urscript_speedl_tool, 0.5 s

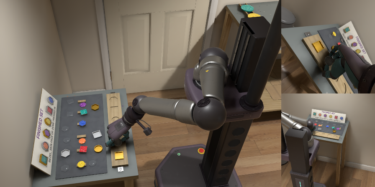R -111 1064 773, -9 98 15, -86 0 -51, 19, tips 17 23 106, 17 70 108, 6 44 66, -10 42 59, -22 40 54. Base. Camera 1917, -1 70 71, 100 1 0

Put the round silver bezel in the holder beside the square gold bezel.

speedl(in_tool([0.000, 0.000, 0.000, 0.00, 0.00, 0.00]), a=5)
rq_move(192)
set_thumb([0.001, -0.011, 0.001])
set_index([-0.002, 0.013, 0.002])
set_middle([0.000, 0.000, 0.000])
set_ring([0.000, 0.000, 0.000])
set_little([0.000, 0.000, 0.000])
set_base([0.000, 0.000, 0.000])
